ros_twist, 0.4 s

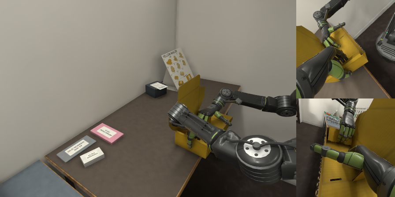R 491 -148 813, -1 45 -89, 61 71 35, 40, tips 116 18 67, 21 66 126, 4 80 125, -13 81 122, -34 58 108. L 527 9 843, -1 1 -100, 32 95 0, 37, tips 15 -19 125, 21 -71 125, 4 -71 125, -13 -68 122, -27 -67 109. Base. Camera 422 644 1396, 41 -79 -46, -90 -44 -4

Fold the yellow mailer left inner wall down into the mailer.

right_twist: {linear: {x: 0.002, y: -0.002, z: -0.001}, angular: {x: 0.00, y: 0.00, z: 0.00}}
right_gripper: {position: 0.046}
right_thumb: {thumb_x: 0.000, thumb_y: 0.000, thumb_z: 0.000}
right_index: {index_x: 0.000, index_y: 0.000, index_z: 0.000}
right_middle: {middle_x: 0.000, middle_y: 0.000, middle_z: 0.000}
right_ring: {ring_x: 0.000, ring_y: 0.000, ring_z: 0.000}
right_little: {little_x: 0.000, little_y: 0.000, little_z: 0.000}
left_twist: {linear: {x: 0.002, y: 0.002, z: -0.002}, angular: {x: -0.04, y: 0.02, z: 0.00}}
left_gripper: {position: 0.021}
left_thumb: {thumb_x: 0.001, thumb_y: -0.015, thumb_z: -0.003}
left_index: {index_x: 0.000, index_y: 0.009, index_z: -0.002}
left_middle: {middle_x: 0.000, middle_y: 0.001, middle_z: 0.004}
left_ring: {ring_x: 0.000, ring_y: 0.000, ring_z: 0.000}
left_little: {little_x: 0.000, little_y: 0.000, little_z: 0.000}
cmd_vel: {linear: {x: 0.000, y: 0.000}, angular: {z: 0.000}}
